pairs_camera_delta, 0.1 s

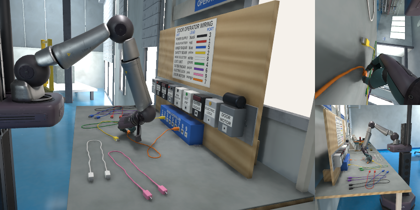R -146 132 1149, 6 44 89, -99 -8 11, 3, tips 15 33 124, 17 58 125, 7 43 66, -10 41 58, -22 41 53. Base. Camera 392, 6 -98 -21

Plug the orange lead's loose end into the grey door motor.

position x=+3 y=-30 z=-5 rotation rx=-0.5 ry=+6.8 rz=+1.3 grip=-3 thumb thumb_x=+2 thumb_y=+16 thumb_z=-5 index index_x=+2 index_y=-16 index_z=-7 middle middle_x=+0 middle_y=+0 middle_z=-2 ring ring_x=+0 ring_y=+0 ring_z=+0 little little_x=+0 little_y=+0 little_z=-1 | base forward=+0 left=+0 turn_left=+0.0
